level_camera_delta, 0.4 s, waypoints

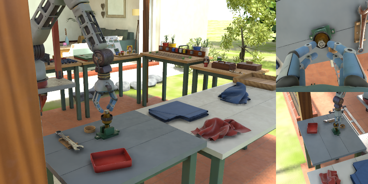R -159 453 1227, 0 100 0, -90 0 -44, 28, tips 18 -22 146, 18 22 147, -18 21 146, -18 -21 146. Camera 590, 0 29 96, 100 0 0

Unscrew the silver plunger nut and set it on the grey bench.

R508500502500548500501t500499501i500500500m500500500r500500500
